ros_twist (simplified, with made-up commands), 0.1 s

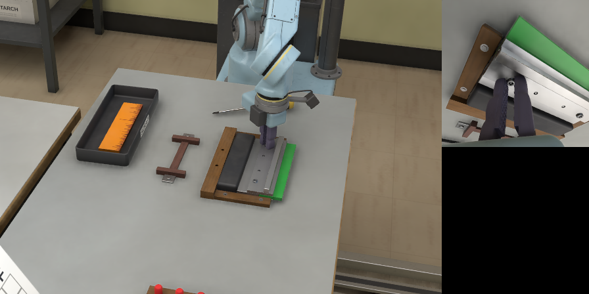R 529 107 31, 0 0 -100, 70 72 0, 9. Camera 1795 258 903, -80 -16 -57, -21 98 3

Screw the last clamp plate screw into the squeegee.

twist: {linear: {x: 0.003, y: -0.013, z: 0.000}, angular: {x: 0.00, y: 0.00, z: -2.16}}
gripper: {position: 0.008}
